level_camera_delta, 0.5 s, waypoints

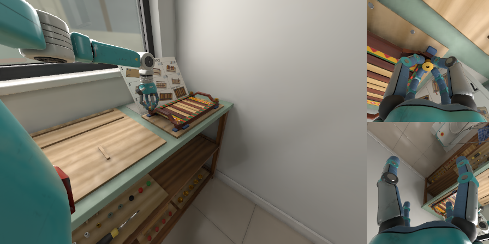R 291 -64 144, 0 100 0, -74 0 67, 126, tips 0 -73 123, 72 0 123, 0 72 123, -72 0 123. L -171 269 581, -1 100 -1, -82 -1 -58, 22, tips 0 17 124, 18 0 124, 0 -19 123, -19 0 124. Base. Head 42 32. Camera 331, 0 53 85, 100 0 0

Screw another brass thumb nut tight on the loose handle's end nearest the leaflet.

L501500500500559500480t500481490i474500484m500524486r525500485 B501500500
